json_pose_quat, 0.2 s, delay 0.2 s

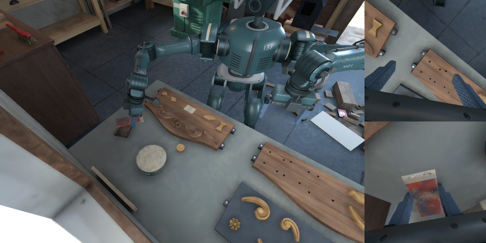R 519 -478 74, 18 -31 -93, 85 53 -2, 49. L 480 103 201, 0 0 -100, 0 100 0, 110. Base. Camera 939 -119 697, -58 -17 -79, -24 97 -3
{"right": {"position": [0.519, -0.478, 0.074], "rotation": [0.155, 0.475, 0.861, -0.096], "gripper": 0.049}, "left": {"position": [0.480, 0.103, 0.201], "rotation": [0.000, 0.000, -1.000, 0.000], "gripper": 0.110}, "base": [0.000, 0.000, 0.000]}

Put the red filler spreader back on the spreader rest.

{"right": {"position": [0.535, -0.515, 0.062], "rotation": [0.120, 0.607, 0.779, -0.103], "gripper": 0.039}}
